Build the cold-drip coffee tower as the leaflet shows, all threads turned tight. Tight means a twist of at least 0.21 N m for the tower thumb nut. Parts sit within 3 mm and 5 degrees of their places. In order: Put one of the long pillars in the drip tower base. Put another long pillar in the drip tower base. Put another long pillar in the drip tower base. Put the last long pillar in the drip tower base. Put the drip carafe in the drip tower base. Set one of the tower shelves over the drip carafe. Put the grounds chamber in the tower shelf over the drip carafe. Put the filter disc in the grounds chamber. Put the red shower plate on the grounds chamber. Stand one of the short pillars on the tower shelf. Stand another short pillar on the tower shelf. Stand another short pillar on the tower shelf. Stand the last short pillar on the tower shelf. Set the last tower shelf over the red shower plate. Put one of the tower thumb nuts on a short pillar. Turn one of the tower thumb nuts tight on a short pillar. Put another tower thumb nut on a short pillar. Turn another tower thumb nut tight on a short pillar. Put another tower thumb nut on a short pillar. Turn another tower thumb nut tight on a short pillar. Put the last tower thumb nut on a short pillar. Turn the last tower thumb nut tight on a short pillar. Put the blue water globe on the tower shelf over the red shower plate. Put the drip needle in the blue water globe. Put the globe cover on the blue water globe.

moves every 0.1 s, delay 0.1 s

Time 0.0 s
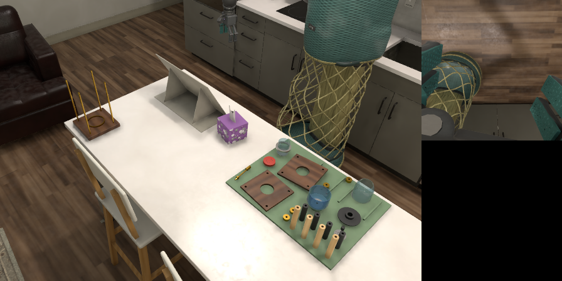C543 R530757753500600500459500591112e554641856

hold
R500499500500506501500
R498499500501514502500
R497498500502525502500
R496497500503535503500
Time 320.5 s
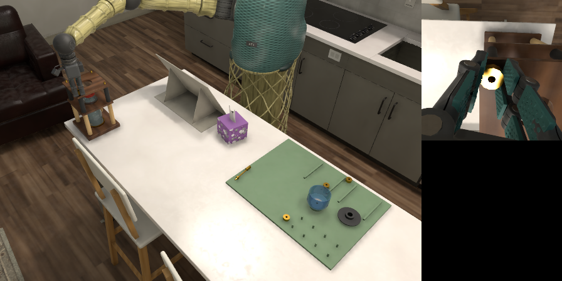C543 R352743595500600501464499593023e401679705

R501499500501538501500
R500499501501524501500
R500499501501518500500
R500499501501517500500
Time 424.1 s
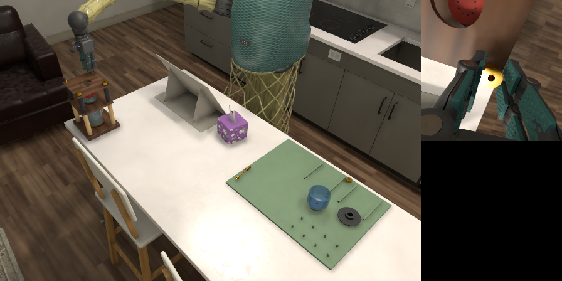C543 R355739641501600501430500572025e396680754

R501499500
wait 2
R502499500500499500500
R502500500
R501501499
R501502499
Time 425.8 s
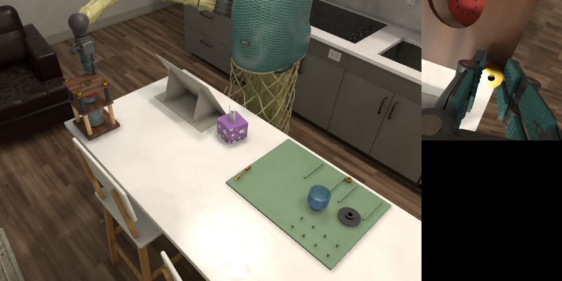C543 R355741641501600500430500571025e396681755

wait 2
R501499501500522500500
R501499501500544500500
R501499501501551500500
R501499500501552500500
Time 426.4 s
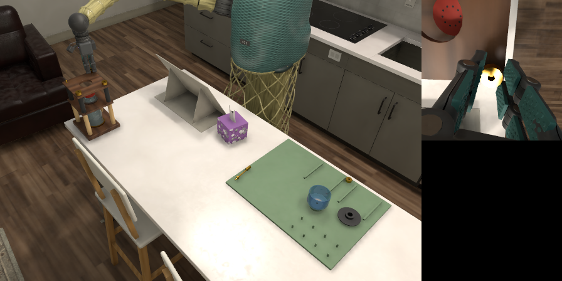C543 R355741641501600500465500594025e396680755

R501499500501552500500
R501499500501551500500
R501499499502551500500
R501499499502551500500e501498497
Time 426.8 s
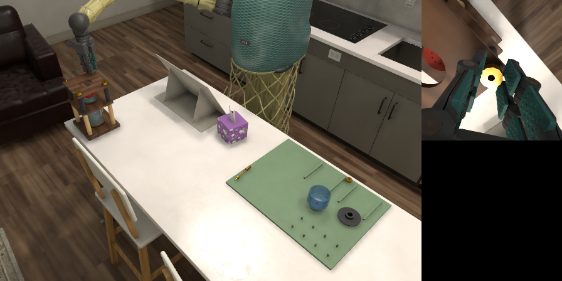C543 R355741642501600500542500591025e397678755

R501499499501551500500
R501499499500552500500
R500499499501552500500
R500499498501551500500
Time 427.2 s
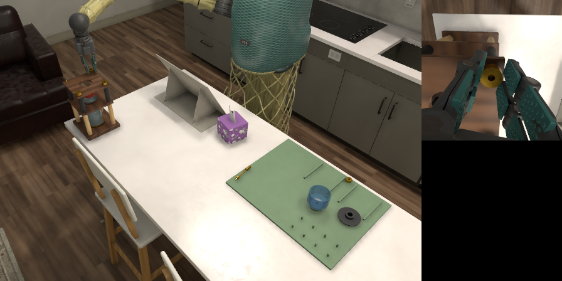C543 R355741642501600501594499534025e397676754

R500499498500551500500
R500500498500549500500
R500500498500537500500
R499500498500524500500
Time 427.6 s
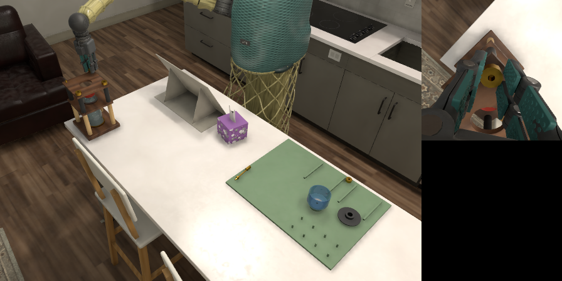C543 R355741642501600501592499462025e398673753

R499500499500518500500
R499500499500517501500
R499500499500517501500
R499500499500518500500
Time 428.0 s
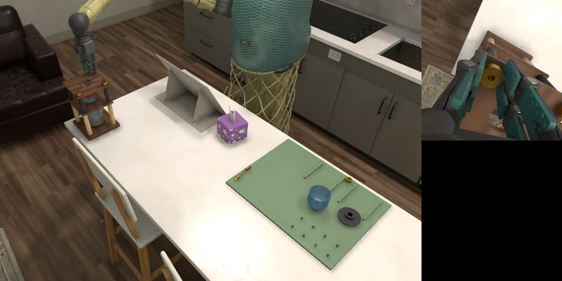C543 R355741642501600501578500437025e398672753

R499500499500529500500e500500500
R499500499500543501500
R499500499501550501500
R498500499501552501500
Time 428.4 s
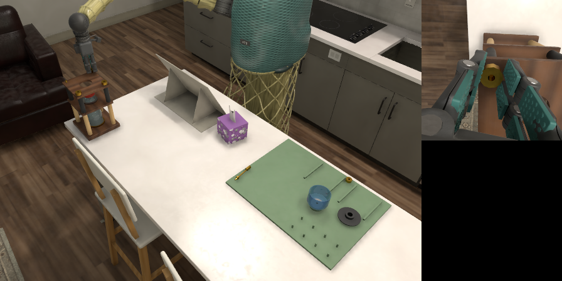C543 R356741642501600500536500407025e398671753

R498500499501552501500
R498500500501551501500
R498500500501551500500
R498500500501552500500e502494498
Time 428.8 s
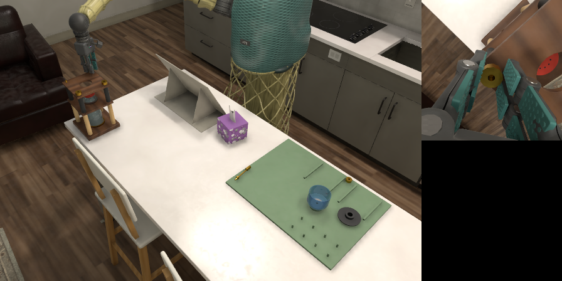C543 R355741641501600500459500409025e400668752

R498499500501552501500
R499499500501551500500
R499499500501551500500
R499499500501549500500
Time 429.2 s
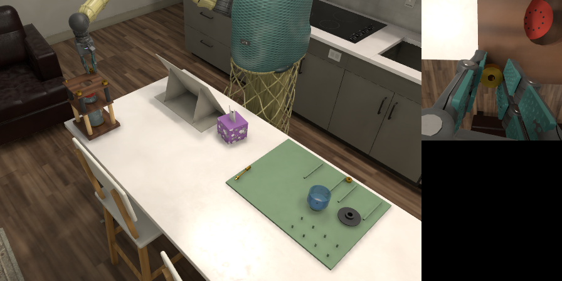C543 R355742641501600500406501465025e401664752

R500499500501532500500
R500499500501512500500
hold
hold
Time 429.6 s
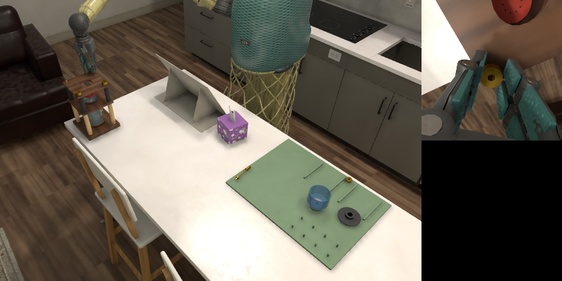C543 R355742641501600500400501503025e402661750

R500499500500499500510
hold
R500499500500498500500
R501499500500495500500
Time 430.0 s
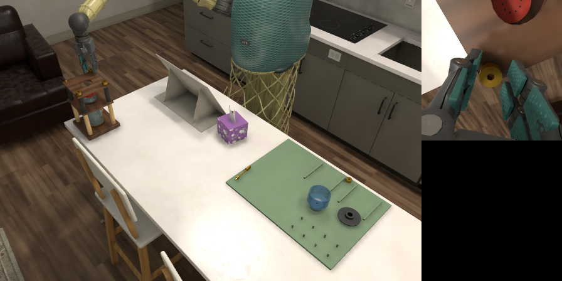C543 R355741642501600500400501502035e402661750

R501500500500478500500
R501500499500459500500
R501500499499450500500
R501500500499449500500
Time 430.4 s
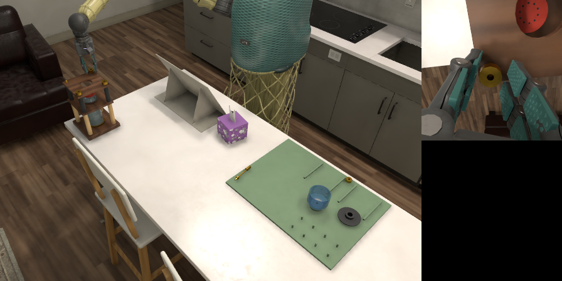C543 R355742641501600500408501460035e401663751

R501500500499450500500e496511504
R501500500500450500500
R501500500500449501500
R501500499499449500500
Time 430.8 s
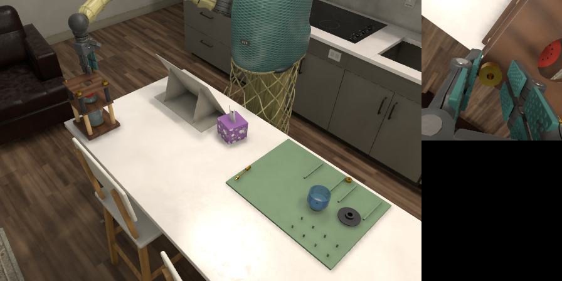C543 R355742641501600500463501407035e400667752

R501500500499449500500
R501500500499449500500
R501500500500450500500
R501500500500450500500
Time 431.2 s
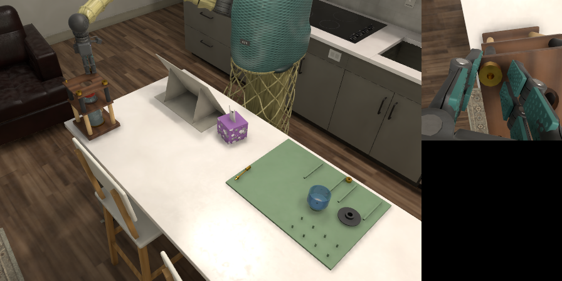C543 R355742641501600500539500408035e399670753

R501500500499449500500
R501499500499449500500
R501500500499449500500
R501500499499449500500e498508502
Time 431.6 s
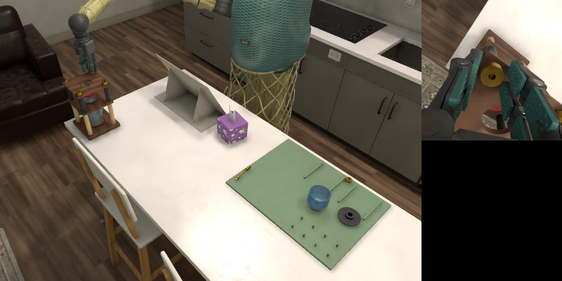C543 R355742642501600500592499462035e398673754

R501500499500450500500
R501499500500450500500
R501500500499449500500
R501500500499449500500
